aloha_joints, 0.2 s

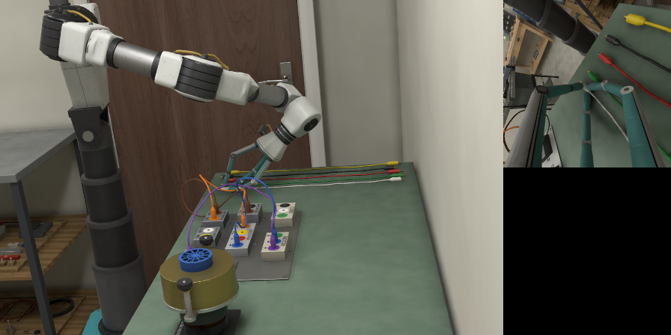R joints 72 26 -100 77 118 -100 53, 392 -129 11, -77 3 -64, 64 -3 -77, 10, tips 0 -15 200, 9 3 198, -8 3 198. Torso joints 460. Base. Camera 516 -1955 664, -3 95 -31, 99 0 -11
[1.258, 0.453, -1.740, 1.336, 2.053, -1.746, 0.917, 0.06, 0.000, -0.015, 0.200, 0.009, 0.003, 0.198, -0.008, 0.003, 0.198, 0.460, 0.000, 0.000, 0.000]

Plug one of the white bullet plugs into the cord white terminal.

[1.258, 0.453, -1.741, 1.336, 2.054, -1.746, 0.917, 0.00, 0.000, -0.015, 0.200, 0.000, 0.002, 0.195, 0.001, 0.002, 0.195, 0.459, 0.000, 0.000, 0.000]
